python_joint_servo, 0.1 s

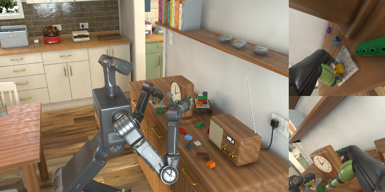R joints 32 26 -10 139 -125 67 -104, 409 -47 228, 10 95 -29, 97 -2 24, 96, tips 15 -12 123, 21 106 124, 4 106 125, -13 107 122, -28 104 102. L joints 25 1 12 130 -24 -109 -38, 430 370 28, -3 53 -85, -100 -5 1, 18, tips 15 -23 124, 15 -66 126, 7 -45 63, -10 -43 56, -22 -42 51. Torso joints 330. Base. Camera -215 -1303 888, 28 87 -41, 95 -32 -2
right.servo_j([0.566, 0.458, -0.167, 2.424, -2.174, 1.174, -1.813])
right.gripper.move(0.096)
right.move_thumb(0.015, -0.012, 0.123)
right.move_index(0.021, 0.106, 0.124)
right.move_middle(0.004, 0.106, 0.125)
right.move_ring(-0.013, 0.107, 0.122)
right.move_little(-0.028, 0.104, 0.102)
left.servo_j([0.445, 0.022, 0.203, 2.266, -0.412, -1.895, -0.663])
left.gripper.move(0.018)
left.move_thumb(0.015, -0.023, 0.124)
left.move_index(0.015, -0.066, 0.126)
left.move_middle(0.007, -0.045, 0.063)
left.move_ring(-0.010, -0.043, 0.056)
left.move_little(-0.022, -0.042, 0.051)
torso.move(0.330)
base.move(0.000, 0.000, 0.000)

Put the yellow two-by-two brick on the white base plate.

left.servo_j([0.473, 0.029, 0.199, 2.268, -0.416, -1.923, -0.673])
left.gripper.move(0.023)
left.move_thumb(0.015, -0.018, 0.124)
left.move_index(0.015, -0.071, 0.126)
left.move_ring(-0.011, -0.043, 0.055)
left.move_little(-0.022, -0.041, 0.051)
